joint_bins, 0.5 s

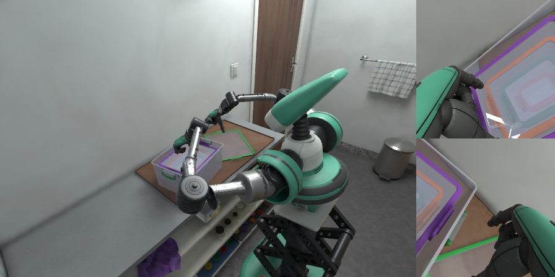R joints 112 31 -84 99 69 -82 57, 558 -23 218, 1 -4 -100, 98 21 0, 65, tips 15 -7 124, 15 101 125, 6 43 74, -10 40 66, -21 39 60. L joints 124 69 -95 121 73 -85 64, 502 249 214, -1 2 -100, -98 -20 0, 65, tips 15 7 124, 14 -101 125, 7 -44 74, -10 -41 66, -21 -39 59. Torso joints 200. Base. Camera -220 787 866, 61 -59 -54, -72 -69 -6

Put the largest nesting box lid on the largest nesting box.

128 128 128 128 128 128 128 172 128 128 128 128 128 128 128 128 128 128 128 128 128 128 128 128 128 128 128 128 128 128 190 128 132 127 128 125 127 128 128 128 128 128 128 128 128 128 128 128 128 128
